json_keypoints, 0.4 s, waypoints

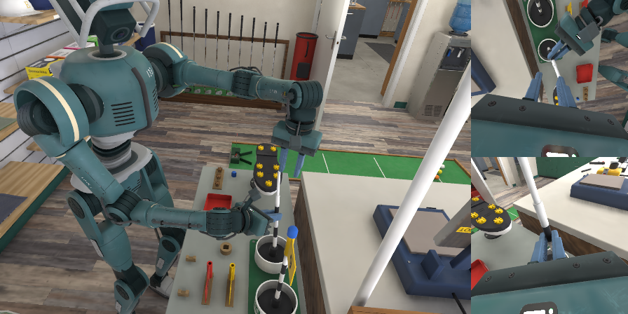R 575 45 202, 43 83 -36, 90 -39 17, 11. L 588 52 371, -1 0 -100, -100 -1 1, 30. Base. Camera 750 -583 836, -37 74 -56, 87 49 6
{"right": {"points": [523.9, -54.3, 245.5, 561.3, 51.2, 199.7, 589.0, 39.2, 204.7]}, "left": {"points": [589.9, 52.3, 491.2, 563.4, 51.9, 371.5, 613.1, 52.4, 370.8]}, "base": [0.0, 0.0, 0.000]}

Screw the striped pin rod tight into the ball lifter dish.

{"right": {"points": [533.3, -43.9, 244.8, 576.7, 60.8, 204.1, 594.8, 51.5, 204.7]}, "left": {"points": [589.8, 52.4, 491.4, 563.3, 52.0, 371.7, 613.0, 52.5, 371.1]}}
